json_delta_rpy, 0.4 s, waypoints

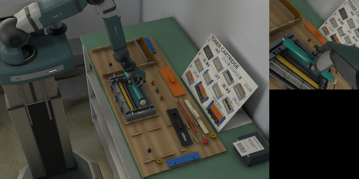R 43 493 104, 0 -21 -98, -1 98 -21, 18, tips 15 31 124, 24 63 125, 6 63 125. Base. Camera 1279 41 1386, -66 24 -71, 35 94 0

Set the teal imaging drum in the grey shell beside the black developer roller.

{"arm": {"position": {"x": -1.2, "y": 0.0, "z": 0.3}, "rotation": {"roll": 0.0, "pitch": -0.1, "yaw": 0.0}, "grip": 0.03, "thumb": {"thumb_x": 2.5, "thumb_y": 23.8, "thumb_z": -8.8}, "index": {"index_x": -1.9, "index_y": -12.5, "index_z": -4.1}, "middle": {"middle_x": -1.1, "middle_y": -10.0, "middle_z": -4.4}}, "base": {"forward": 45.6, "left": 0.0, "turn_left": 0.0}}
